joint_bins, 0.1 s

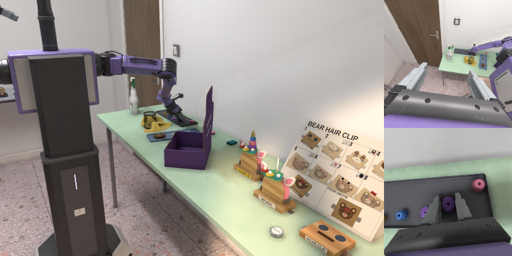R joints 94 118 49 100 15 56 85, 223 -731 23, 10 -61 -79, -99 -16 0, 34. L joints 135 58 88 97 129 79 -61, 438 110 637, 17 -87 -47, -98 -12 -15, 94. Torso joints 755. Base. Camera -1465 162 647, 82 -47 -34, -50 -87 0

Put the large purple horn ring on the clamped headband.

123 134 141 136 132 134 117 89 128 128 128 128 128 128 128 255 128 128 128 128
